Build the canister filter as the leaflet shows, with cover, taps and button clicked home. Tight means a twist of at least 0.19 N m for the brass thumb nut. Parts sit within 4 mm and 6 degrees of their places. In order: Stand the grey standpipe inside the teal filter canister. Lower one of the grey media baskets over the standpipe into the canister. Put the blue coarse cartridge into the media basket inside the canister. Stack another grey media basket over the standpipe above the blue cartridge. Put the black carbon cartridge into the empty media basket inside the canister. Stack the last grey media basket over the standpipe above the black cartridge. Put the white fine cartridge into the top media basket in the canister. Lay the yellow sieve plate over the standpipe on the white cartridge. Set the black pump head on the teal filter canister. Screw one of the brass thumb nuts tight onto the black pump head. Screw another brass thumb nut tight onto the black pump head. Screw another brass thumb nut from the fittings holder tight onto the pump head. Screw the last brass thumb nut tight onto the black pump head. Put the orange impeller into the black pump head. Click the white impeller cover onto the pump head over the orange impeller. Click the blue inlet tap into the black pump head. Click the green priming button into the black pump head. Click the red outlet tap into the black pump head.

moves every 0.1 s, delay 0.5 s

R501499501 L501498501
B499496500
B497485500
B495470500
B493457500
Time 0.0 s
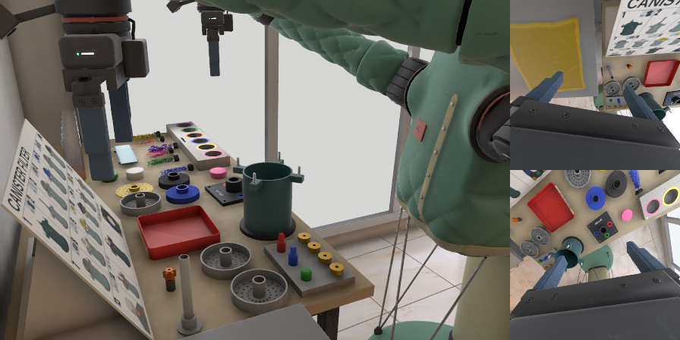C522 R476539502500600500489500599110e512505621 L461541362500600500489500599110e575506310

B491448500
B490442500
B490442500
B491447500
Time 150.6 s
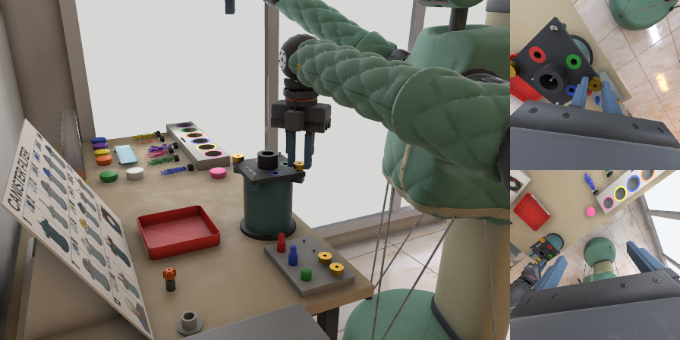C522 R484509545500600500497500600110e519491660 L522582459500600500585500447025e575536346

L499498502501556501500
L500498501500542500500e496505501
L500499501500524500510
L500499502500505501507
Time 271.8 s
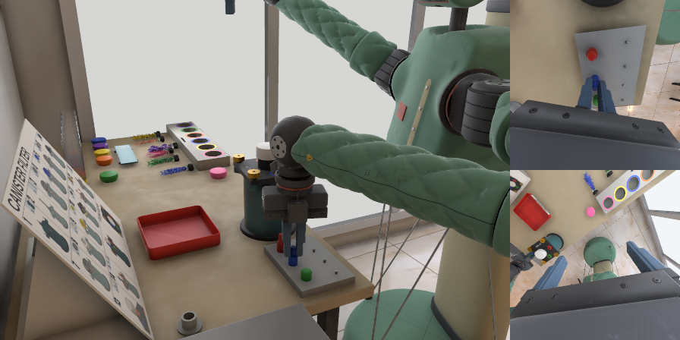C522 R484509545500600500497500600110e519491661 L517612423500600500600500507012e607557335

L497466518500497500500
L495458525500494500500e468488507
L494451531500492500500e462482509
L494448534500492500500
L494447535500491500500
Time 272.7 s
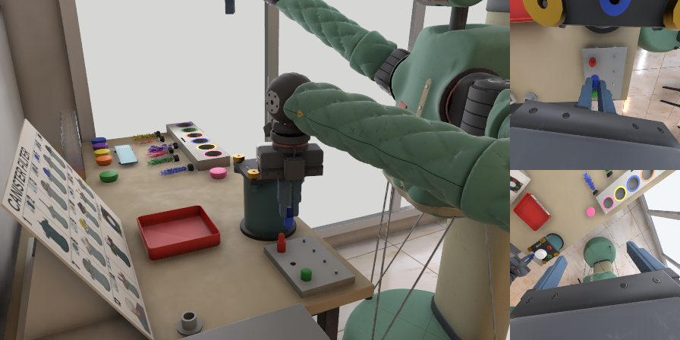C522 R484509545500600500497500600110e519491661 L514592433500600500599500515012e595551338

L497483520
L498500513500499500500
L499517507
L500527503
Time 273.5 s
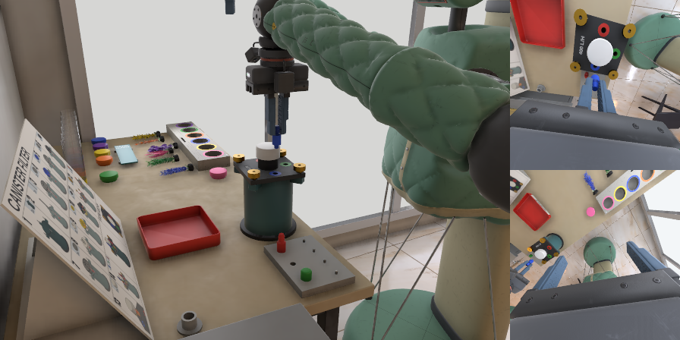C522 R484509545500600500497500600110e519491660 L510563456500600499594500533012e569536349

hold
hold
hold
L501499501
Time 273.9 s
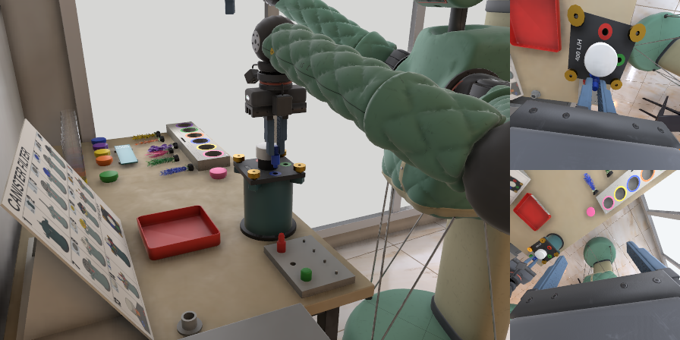C522 R484509545500600500497500600110e520491660 L509574456500600499594500533012e569541348

L501501501
L501502502501500500500
L501503502
L501504501
L501504501
L501504501
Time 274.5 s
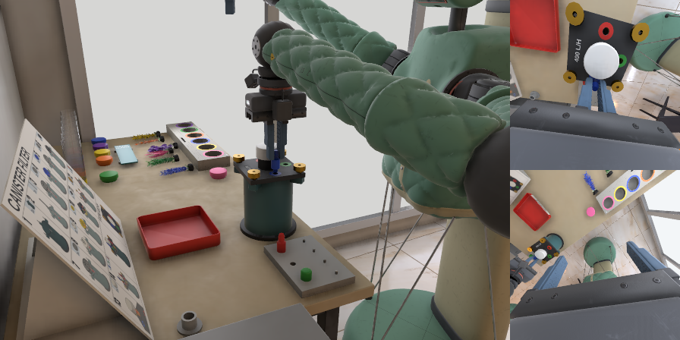C522 R484509545500600500497500600110e519491660 L510576456500600499594500533012e569542348

L501505501
L501506501
L501508501
L501510501
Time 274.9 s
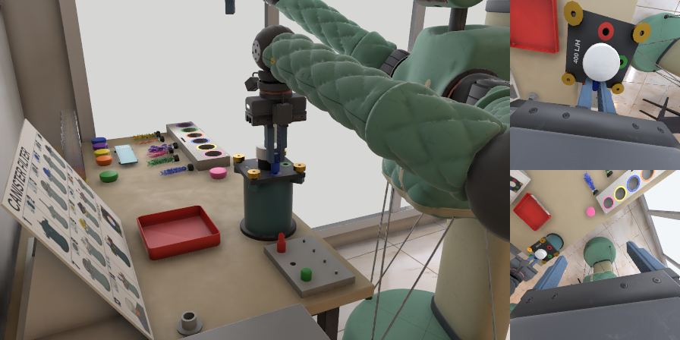C522 R484509545500600500497500600110e519491660 L510578456500600500594500533012e570543348

hold
hold
L502503500
L502498500e498498502
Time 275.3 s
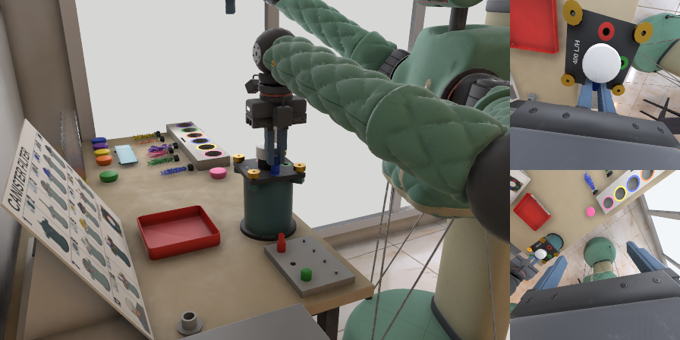C522 R484509545500600500497500600110e519491660 L510579456500600500594500533012e570543347

L502497501
hold
hold
hold
L501498501500500500500
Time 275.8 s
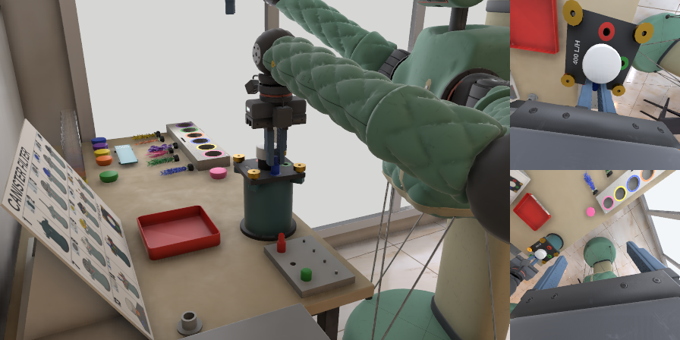C522 R484509545500600500497500600110e519491660 L509579456500600500594500533012e570544347

hold
hold
hold
L501499501
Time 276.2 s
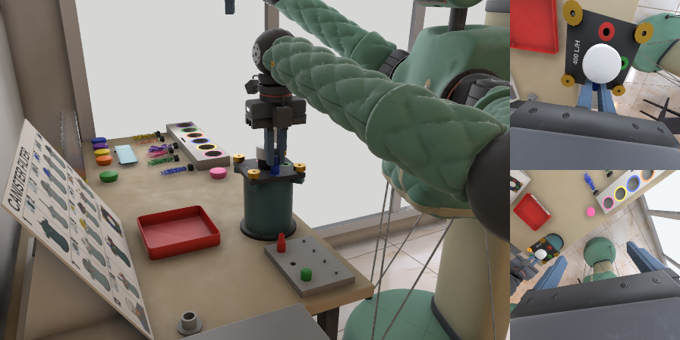C522 R484509545500600500497500600110e520491661 L509579456500600500594500533012e570543347

hold
hold
hold
L501499501500500500519
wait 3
L501498501
L501490501
L501478500500500500505
L503476495
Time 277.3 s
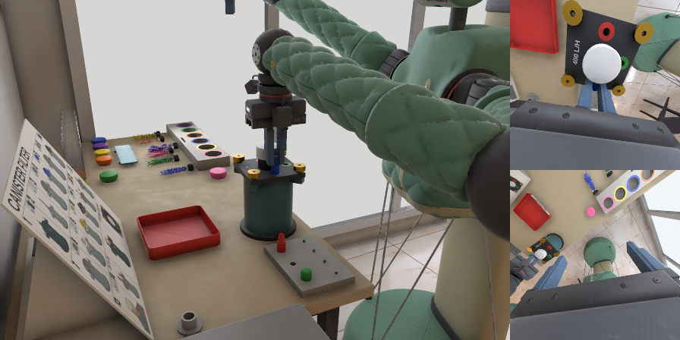C522 R484509545500600500497500600110e519491661 L509579456500600500594500533020e570543348

L506482487
L510497473
L512513459
L515525449e554518480
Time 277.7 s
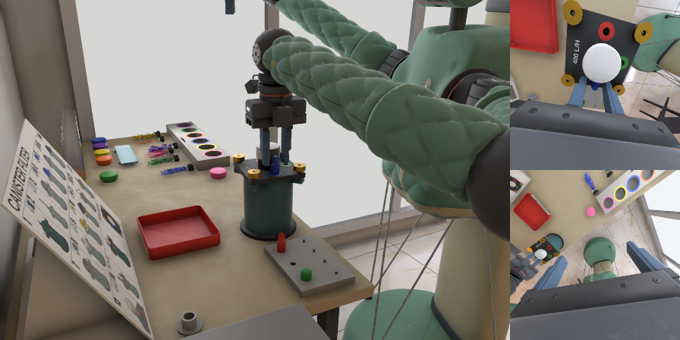C522 R484509545500600500497500600110e519491661 L510578456500600500594500533031e570542348

L516529447e558517482
L516533446
L515536450
L513542457
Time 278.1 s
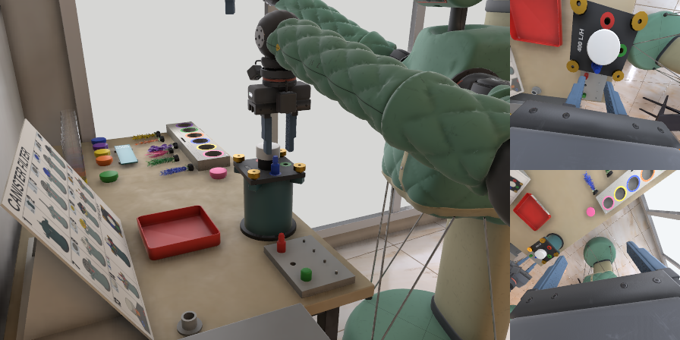C522 R484509545500600500497500600110e519491660 L511571450500600500594500533036e576542345

L510547467
L506543481
L503534492
L501520499
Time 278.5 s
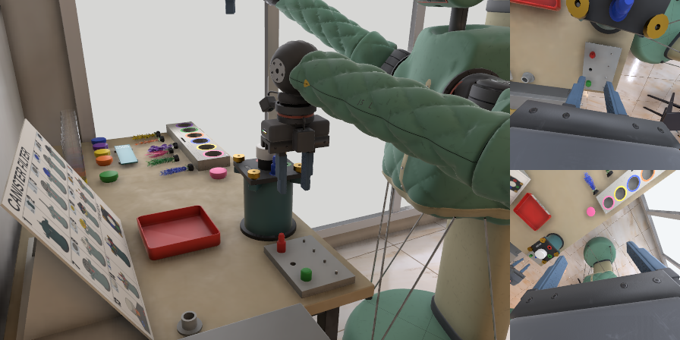C522 R484509545500600500497500600110e520491661 L518584427500600501595500533036e602549336

L501507501
hold
hold
L500499501
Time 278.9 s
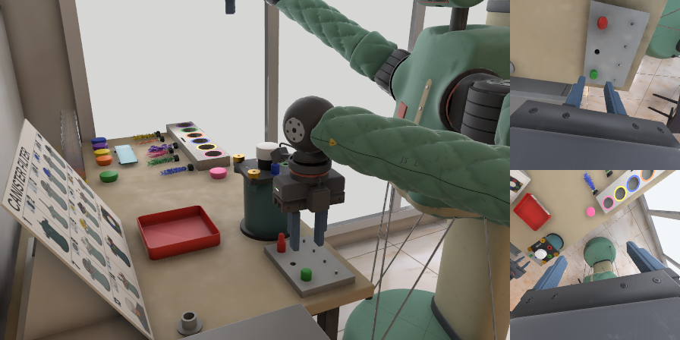C522 R484509545500600500497500600110e520491661 L522603413500600501595499533036e620555334

L500506501
L500513501
L500515500
L500512500
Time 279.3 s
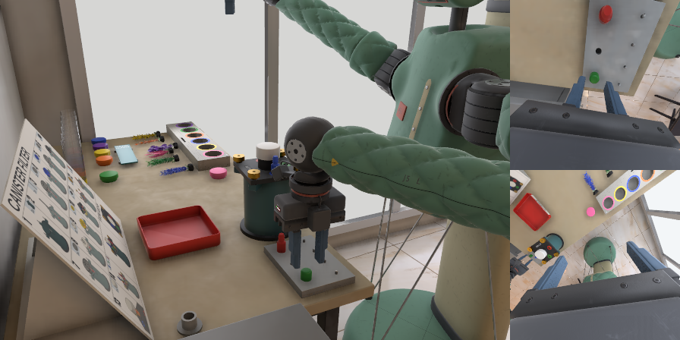C522 R484509545500600500497500600110e519491661 L522609412500600500594500533036e621556334

L501507501
hold
hold
L501498501499500500464
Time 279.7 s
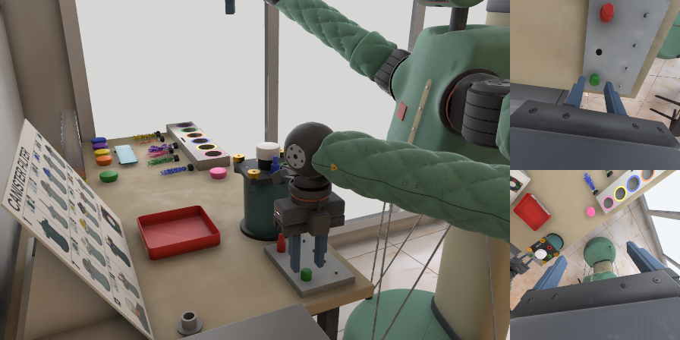C522 R484509545500600500497500600110e519491661 L522612412500600500594500533036e621557334

hold
hold
hold
hold
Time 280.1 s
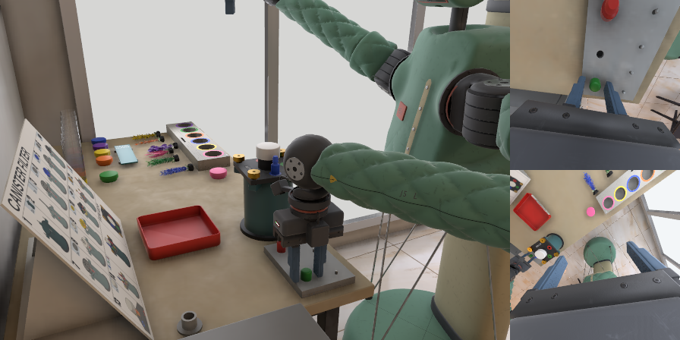C522 R484509545500600500497500600110e519491661 L522616412500600500595500533036e621557334

hold
L501487501500499500500
L500474504500497500500
L499461516500489501500
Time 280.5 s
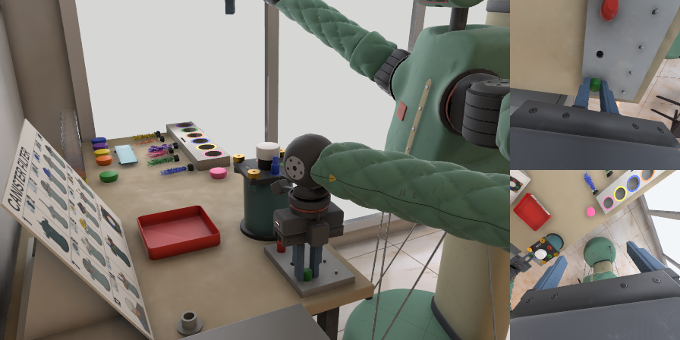C522 R484509545500600500497500600110e519491661 L522616412500600500595500533018e621557334

Re497501497 L498454528500479500500e470489503
L496453538500469500500
L495455545500463500500
L497458547500462499500
L497457549501461499500
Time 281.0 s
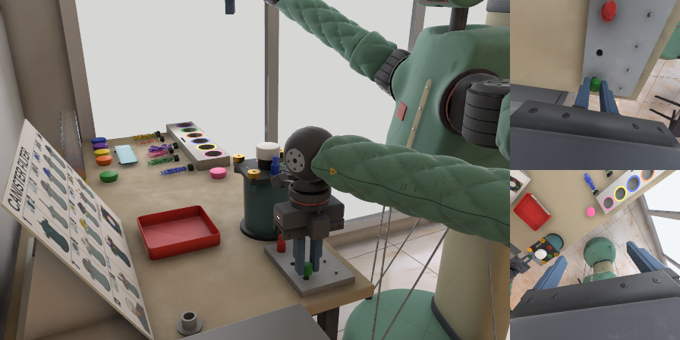C522 R484509545500600500497500600110e519491661 L522611412500600500594500535018e620557334

L496458549501460500500e445476517
L496458548500460500500
L496459547500461500500
L496461548501462500500
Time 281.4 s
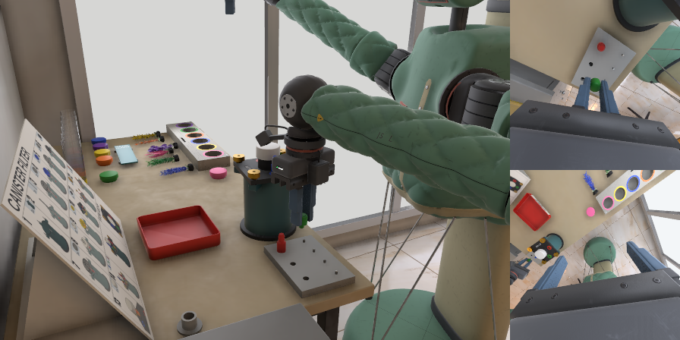C522 R484509545500600500497500600110e520491661 L520593427500600499572501569018e606552336

L497470544501467500500
L498482537500475500500e465480521
L499500526500484500500e476490515
L499516517500491500500
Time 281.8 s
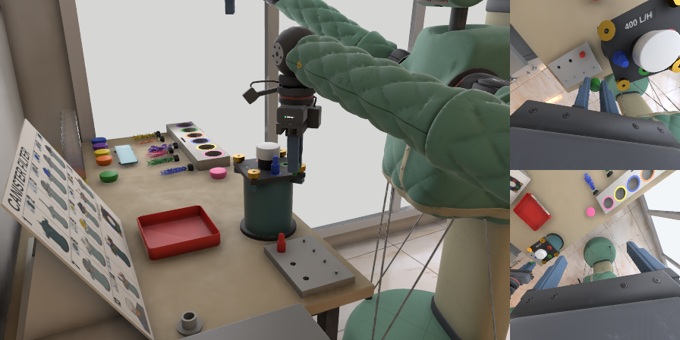C522 R484509545500600500497500600110e520490661 L518577444500600500530500596018e583542342

L500528508501496500500
L501533503
L501529500
L501523500
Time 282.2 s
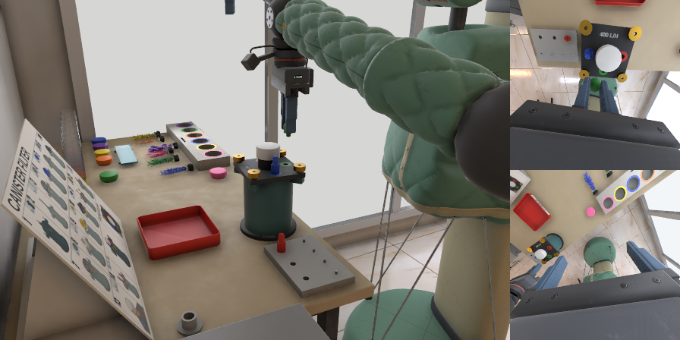C522 R484509545500600500497500600110e520490660 L516563465500600500475500597018e565531352

L501512501
L501503501
hold
hold
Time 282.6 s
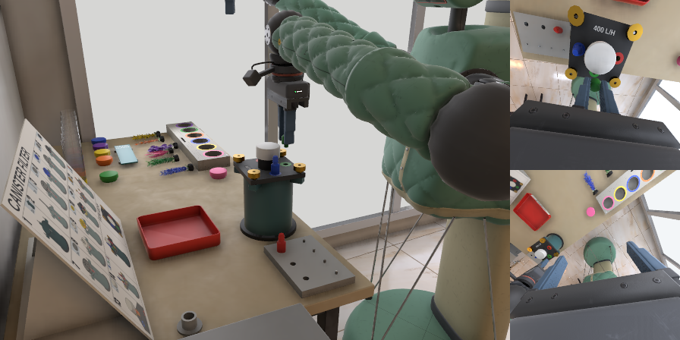C522 R484509545500600500497500600110e520491660 L516573470501600500467500594018e561534353

hold
hold
hold
hold
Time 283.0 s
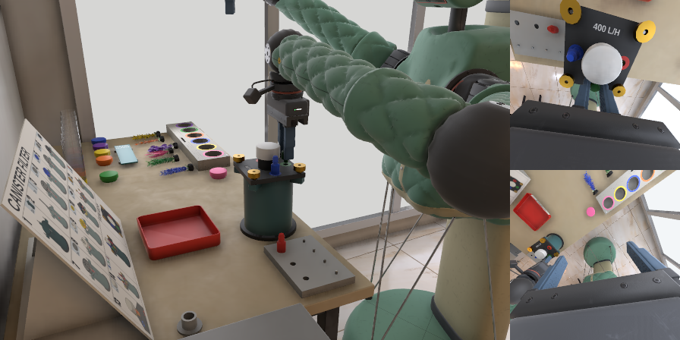C522 R484509545500600500497500600110e520491661 L516580469500600501467500595018e561538353

hold
L500499501
L500502500
L500504500499500501500
L500504500
L501504501
L501506501
L500507500e499502500
L500504500
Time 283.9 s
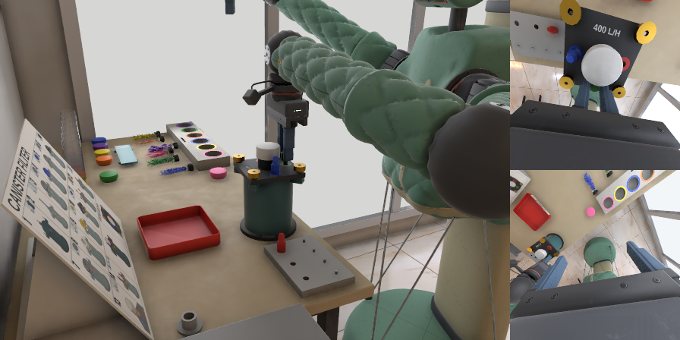C522 R484509545500600500497500600110e520491660 L516581469500600500467500595018e561538353

L500506500
L500508500
L500510500
L500511500
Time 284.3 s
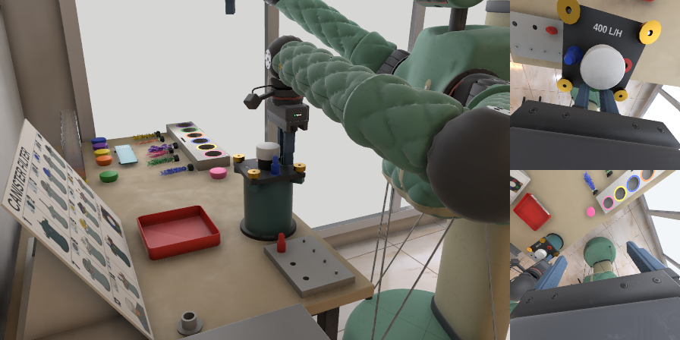C522 R484509545500600500497500600110e520491660 L516583469500600500467500595018e561539353

hold
hold
hold
L500503500
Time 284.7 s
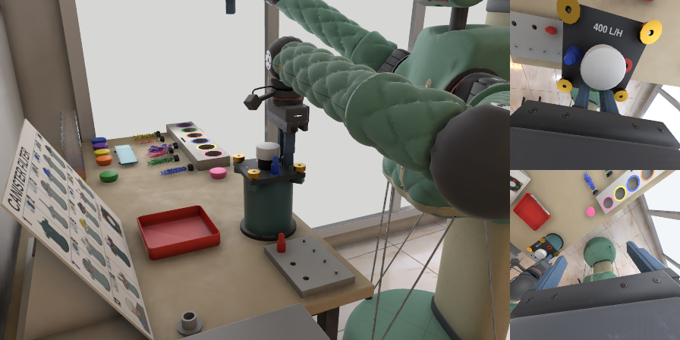C522 R484509545500600500497500600110e519490660 L516583469499600500467500595018e561538352

L500498500
L500497500
hold
hold
hold
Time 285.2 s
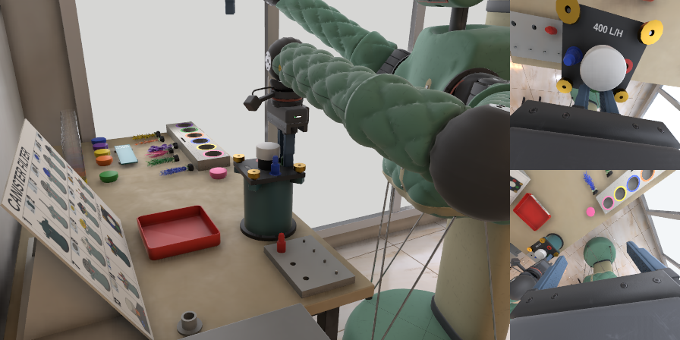C522 R484509545500600500497500600110e519491660 L516584469500600500467500595018e561539353

L501498501500500500500
hold
hold
hold
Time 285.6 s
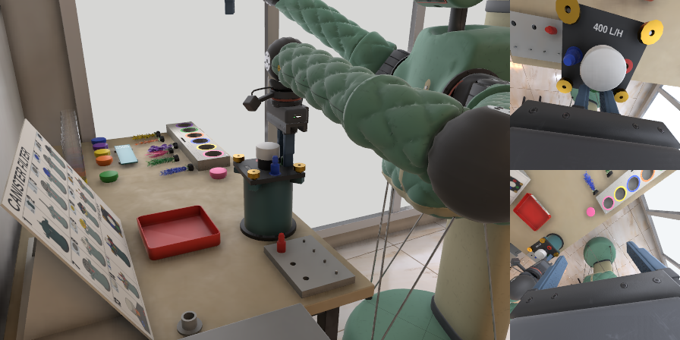C522 R484509545500600500497500600110e520491660 L516584469500600500468500595018e561539353

hold
hold
hold
L501499501
L501499501500500500514
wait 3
L501498501
L501490501
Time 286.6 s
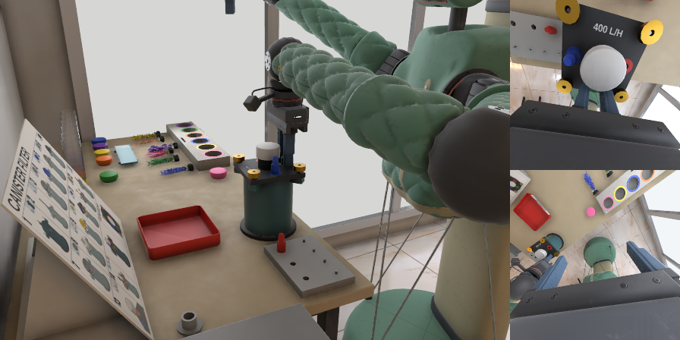C522 R484509545500600500497500600110e520490661 L516584469500600500468500595018e561539352

L500477500499499500500
L500461500
L501448500
L501439499e500475505
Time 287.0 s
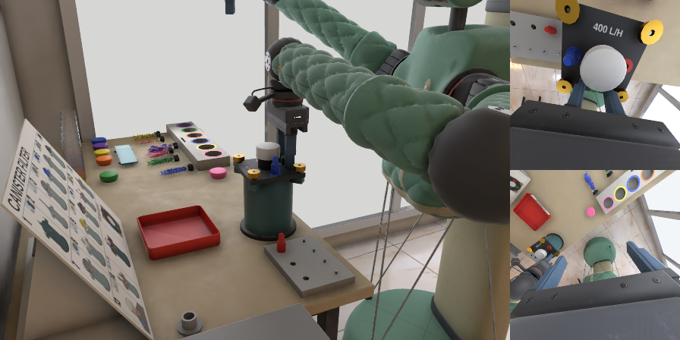C522 R484509545500600500497500600110e520490661 L516584469500600500468500595032e561539352

L501435498e501473505
L501435495e502475505
L500437491500501500503e503479504
L499446485500506500500e505486501
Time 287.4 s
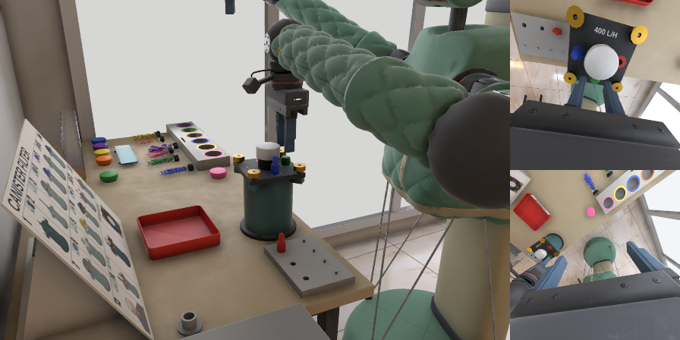C522 R484509545500600500497500600110e520490661 L515572469500600500467500594032e561535353

L499460480500516500500e509493497
L499482474500527500500e517499492
L498503471499536500500e518511487
L498518470499543500500e515525485
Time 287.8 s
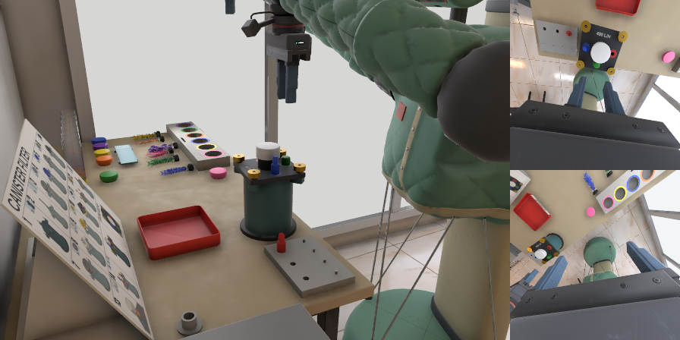C522 R484509545500600500497500600110e520490660 L515549467500600500467500594032e563523355

L498528473500546500500e513532486
L498533477500548500500e512533487
L498534480500548500500e512531488
L499537483500548501500e513528490
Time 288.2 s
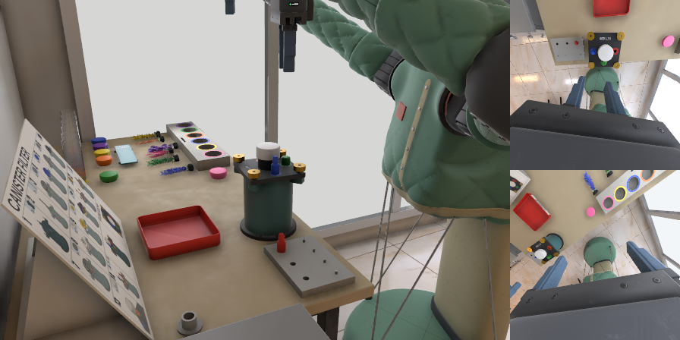C522 R484509545500600500497500600110e520491660 L514533457500600500495500600035e568519353

L500539485499546501500e513527491
L500544486499534500500e513525492
L499553487500519500500e516525492
L499559489500507500500
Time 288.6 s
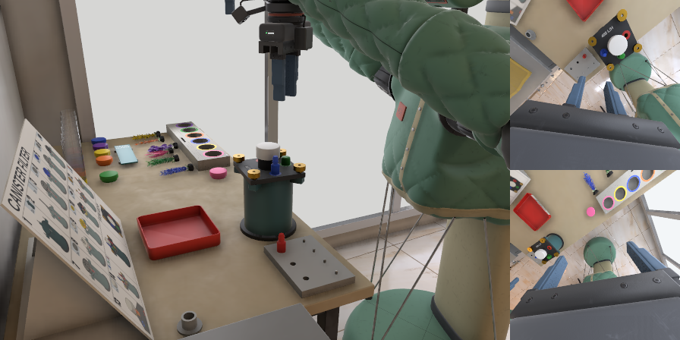C522 R484509545500600500497500600110e520491660 L513545446500600500559500581035e576530347

L500562491
L500560494
L501559497
L501548499e504514499
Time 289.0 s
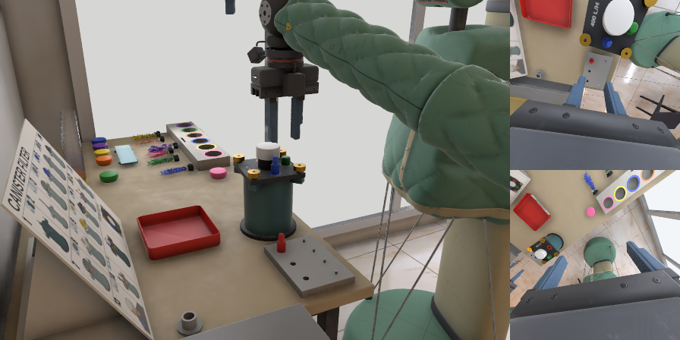C522 R484509545500600500497500600110e520491661 L512564439500600500593500536035e583541342

L501534501
L501519501
L501506501
hold
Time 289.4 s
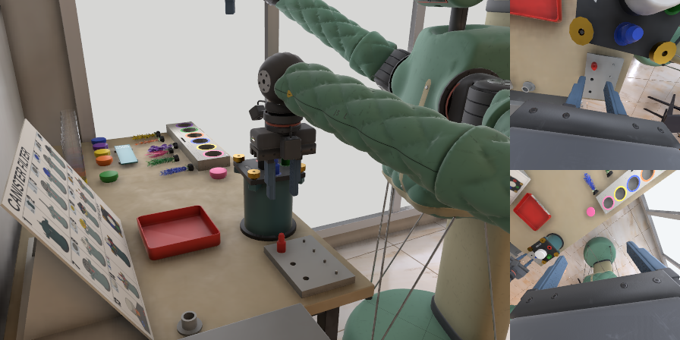C522 R484509545500600500497500600110e520491661 L512591435500600500594500533035e590552339

hold
L500499501
L500507501
L500514500
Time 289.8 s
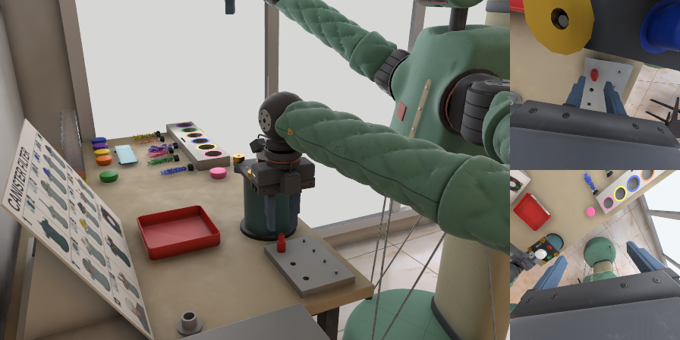C522 R484509545500600500497500600110e520491661 L512604435500600500594500533035e593556338

L501517500
L501515500
L501508501
hold
hold
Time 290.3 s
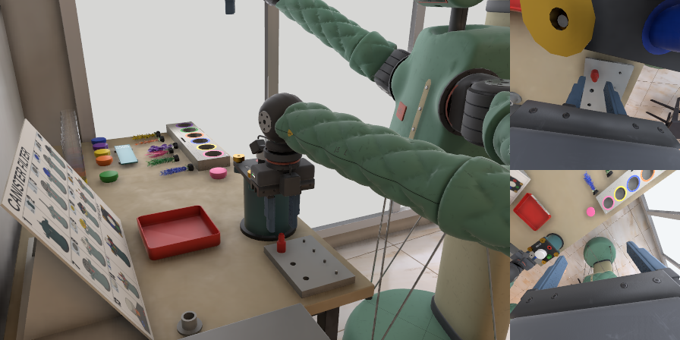C522 R484509545500600500497500600110e520491661 L512605435500600500594500533035e593557338

L500498501500500500465
hold
hold
hold
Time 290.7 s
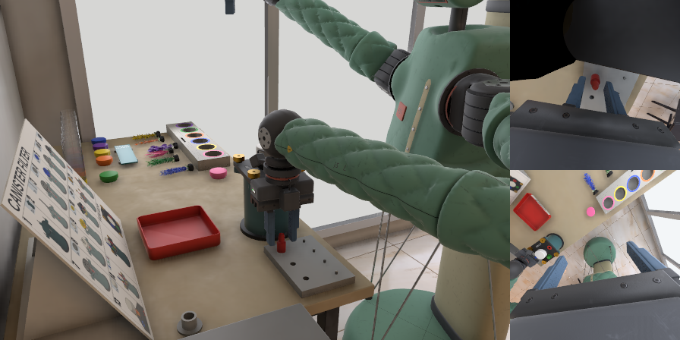C522 R484509545500600500497500600110e520491661 L512612434500600500594500533035e593559338

hold
hold
hold
hold
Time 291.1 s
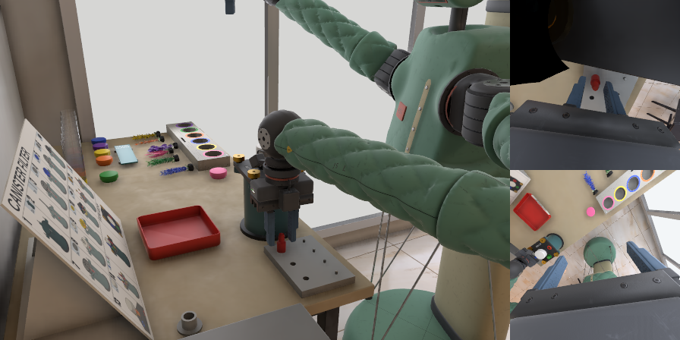C522 R484509545500600500497500600110e520491661 L512612435500600500594500533023e593559338

L501487501
L501474501
Re496502497 L501458503e493487502
L500446505e489483503
L499440510e482481506
L498438514
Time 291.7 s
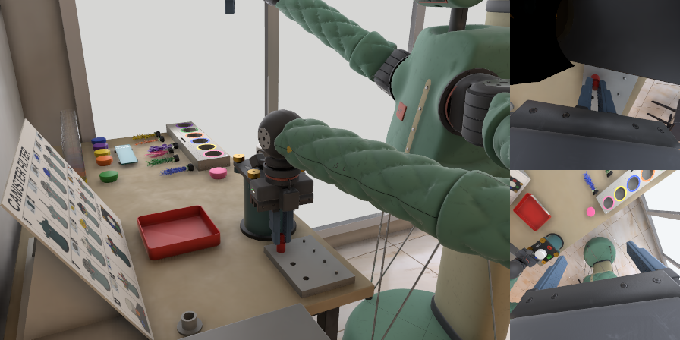C522 R484509545500600500497500600110e520491661 L512611435500600500594500533012e593559338

L496440520
L495442527
L493449535
L491453542e451474524
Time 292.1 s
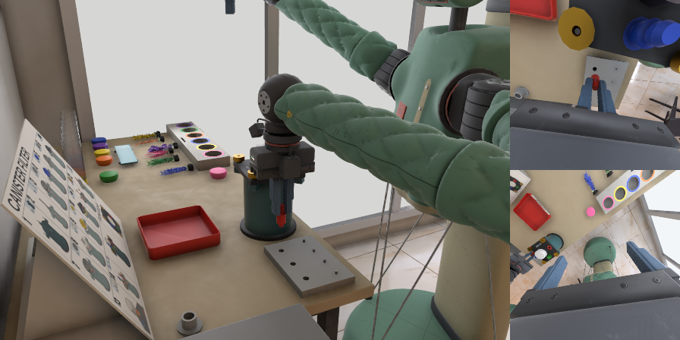C522 R484509545500600500497500600110e520491661 L512593436500600500594500533012e591554339

L490461548
L490470552
L491486547
L493499539
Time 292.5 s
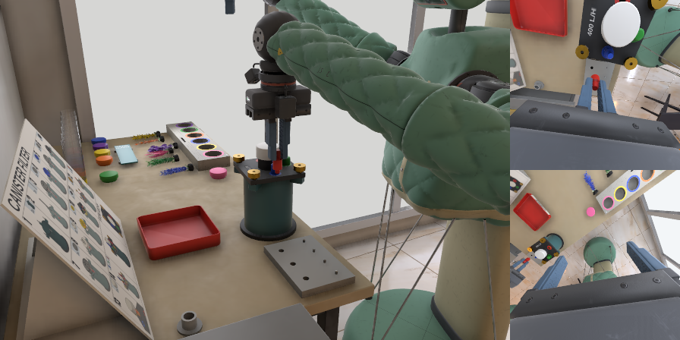C522 R484509545500600500497500600110e520491660 L510568445500600500594500533012e580545343

L496518526e478504514
L498531516e486512508
L499537508e493518501
L500535503
